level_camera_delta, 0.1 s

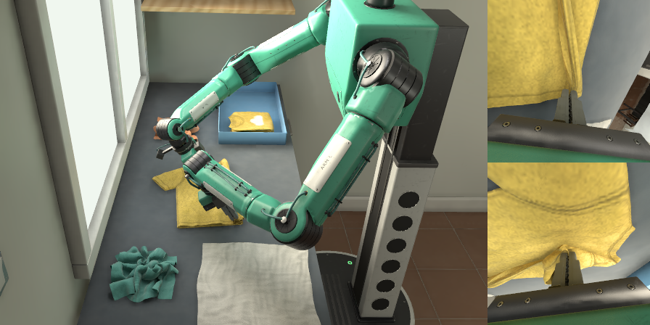R -92 971 1392, 54 84 8, -13 -1 99, 2. L 2 973 1172, 47 88 5, 87 -47 12, 2. Base. Camera 1782, 2 55 83, 100 -3 0

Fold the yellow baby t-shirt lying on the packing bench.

R502496500500500500501 L502500500500500500498 B500500500
